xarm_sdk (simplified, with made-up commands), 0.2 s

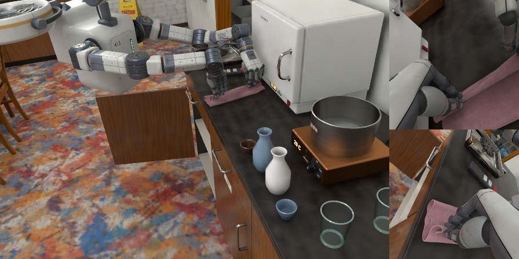R 489 75 843, 10 8 -99, -58 81 1, 0, tips 14 39 125, 22 51 126, 3 49 126, -13 47 122, -27 49 110. L 575 208 842, -2 -2 -100, -83 56 1, 0, tips 14 -39 126, 20 -52 126, 4 -49 126, -13 -47 121, -28 -49 110. Camera 1138 -977 1494, -50 67 -55, 84 54 -10
right.set_servo_cartesian([489.3, 75.4, 843.2, 179.6, 7.1, -144.5])
right.set_gripper_position(0)
right.move_thumb(14.4, 39.2, 125.2)
right.move_index(21.7, 51.2, 125.9)
right.move_middle(3.2, 48.5, 126.1)
right.move_ring(-12.6, 47.0, 121.9)
right.move_little(-27.1, 48.9, 109.5)
left.set_servo_cartesian([575.2, 208.2, 842.2, 179.6, -1.5, -124.4])
left.set_gripper_position(0)
left.move_thumb(14.0, -39.1, 126.0)
left.move_index(19.6, -51.6, 125.8)
left.move_middle(3.7, -49.4, 126.1)
left.move_ring(-12.7, -46.5, 121.3)
left.move_little(-27.5, -48.7, 109.5)

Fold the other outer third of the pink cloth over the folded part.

right.set_servo_cartesian([482.4, 79.9, 833.1, 179.8, 6.5, -142.8])
right.move_thumb(17.6, 62.1, 116.1)
right.move_index(19.9, 38.6, 120.9)
right.move_middle(4.4, 41.9, 122.6)
right.move_ring(-12.6, 47.0, 122.0)
right.move_little(-27.5, 49.4, 109.1)
left.set_servo_cartesian([568.7, 214.4, 833.3, 179.4, -1.5, -124.4])
left.set_gripper_position(3)
left.move_thumb(16.8, -64.9, 116.4)
left.move_index(19.4, -36.3, 120.3)
left.move_middle(4.6, -42.1, 122.6)
left.move_little(-27.6, -49.0, 109.5)
